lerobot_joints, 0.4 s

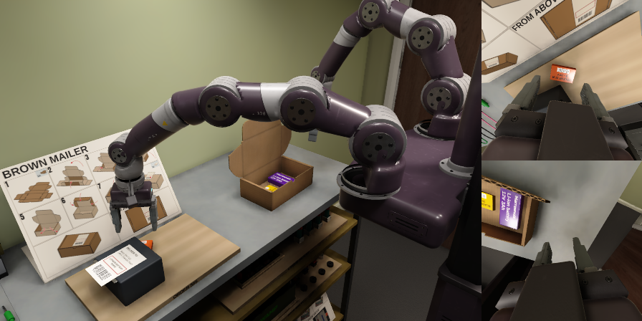R joints 2 27 32 88 5 28 -39, 481 -192 142, 7 4 -100, 54 -84 1, 44. L joints 36 67 11 47 0 53 -73, 518 517 94, 4 2 -100, -61 -79 -4, 82. Torso joints 780. Base. Camera -253 846 682, 66 -60 -46, -69 -73 -3
{"right_j1.pos": 1.8, "right_j2.pos": 27.4, "right_j3.pos": 31.8, "right_j4.pos": 88.3, "right_j5.pos": 5.0, "right_j6.pos": 28.3, "right_j7.pos": -38.5, "right_grip.pos": 47, "left_j1.pos": 35.7, "left_j2.pos": 66.9, "left_j3.pos": 11.2, "left_j4.pos": 46.6, "left_j5.pos": 0.2, "left_j6.pos": 52.6, "left_j7.pos": -73.2, "left_grip.pos": 87, "t1.pos": 779.6, "forward.pos": 0.0, "left.pos": 0.0, "turn_left.pos": 0.0}

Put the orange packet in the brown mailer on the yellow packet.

{"right_j1.pos": 1.7, "right_j2.pos": 27.5, "right_j3.pos": 31.8, "right_j4.pos": 88.2, "right_j5.pos": 4.9, "right_j6.pos": 28.4, "right_j7.pos": -38.5, "right_grip.pos": 47, "left_j1.pos": 35.6, "left_j2.pos": 69.6, "left_j3.pos": 10.3, "left_j4.pos": 44.5, "left_j5.pos": -0.2, "left_j6.pos": 53.4, "left_j7.pos": -73.4, "left_grip.pos": 83, "t1.pos": 779.5, "forward.pos": 0.0, "left.pos": 0.0, "turn_left.pos": 0.0}
